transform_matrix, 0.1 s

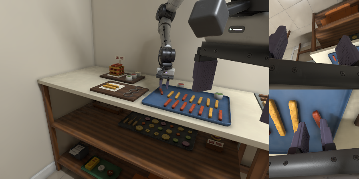R 149 -331 58, 0 0 -100, 75 -66 0, 24. L 461 229 266, 0 0 -100, 0 -100 0, 94. Base. Camera 680 353 346, -42 -84 -35, -90 44 4
right matrix: 0.664 0.748 0.002 0.149 0.748 -0.664 -0.003 -0.331 -0.001 0.003 -1.000 0.058; gripper: 0.024
left matrix: 1.000 0.000 0.000 0.461 0.000 -1.000 0.000 0.229 0.000 0.000 -1.000 0.266; gripper: 0.094
base: 0.000 0.000 0.000

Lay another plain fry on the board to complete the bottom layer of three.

right matrix: 0.778 0.628 0.002 0.125 0.628 -0.778 -0.003 -0.311 -0.001 0.003 -1.000 0.057
left matrix: 1.000 0.000 0.000 0.461 0.000 -1.000 0.000 0.229 0.000 0.000 -1.000 0.265
